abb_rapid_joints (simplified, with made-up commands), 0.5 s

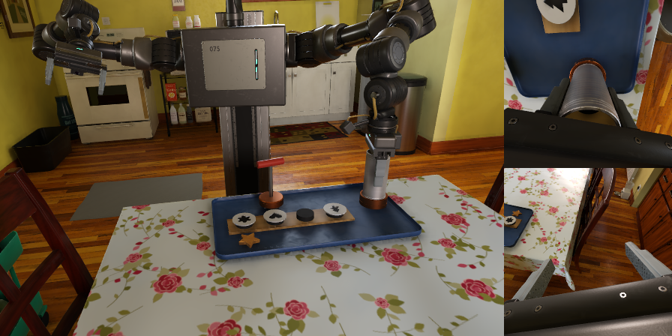R joints 116 76 -79 138 -73 -10 -64, 498 -363 317, 79 21 -58, 46 -83 32, 110. L joints 113 43 -128 91 -68 16 -137, 552 399 81, 0 0 -100, -100 5 0, 55. Torso joints 627. Base. Camera 1356 174 458, -91 -10 -40, -9 100 -4
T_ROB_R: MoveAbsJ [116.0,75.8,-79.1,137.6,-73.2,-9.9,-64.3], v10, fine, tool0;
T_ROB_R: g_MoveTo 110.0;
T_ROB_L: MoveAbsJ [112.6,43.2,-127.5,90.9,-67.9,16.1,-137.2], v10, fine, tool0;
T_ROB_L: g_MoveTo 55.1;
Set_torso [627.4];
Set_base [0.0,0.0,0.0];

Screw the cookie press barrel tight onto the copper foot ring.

T_ROB_R: MoveAbsJ [115.9,75.7,-79.2,137.6,-73.1,-10.0,-64.3], v10, fine, tool0;
T_ROB_L: MoveAbsJ [113.2,42.5,-130.3,91.1,-65.5,16.7,-167.2], v30, fine, tool0;
T_ROB_L: g_MoveTo 70.1;
